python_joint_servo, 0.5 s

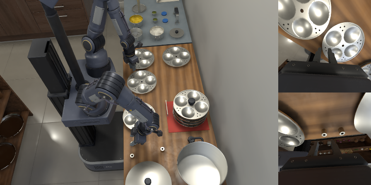R joints 15 30 -14 115 -26 58 -2, 261 -355 71, -50 2 -87, -5 -100 0, 42. L joints -32 26 -23 142 -26 16 69, 277 150 72, 4 -6 -100, 55 -83 7, 22. Torso joints 547. Base. Camera 364 -916 1276, -4 58 -81, 100 -4 -7
right.servo_j([0.264, 0.518, -0.240, 2.011, -0.452, 1.019, -0.037])
right.gripper.move(0.042)
left.servo_j([-0.562, 0.461, -0.405, 2.486, -0.451, 0.272, 1.213])
left.gripper.move(0.022)
torso.move(0.547)
base.move(0.000, 0.000, 0.000)

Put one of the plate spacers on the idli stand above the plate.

right.servo_j([0.264, 0.518, -0.240, 2.011, -0.452, 1.019, -0.036])
left.servo_j([-0.546, 0.454, -0.418, 2.489, -0.465, 0.271, 1.195])
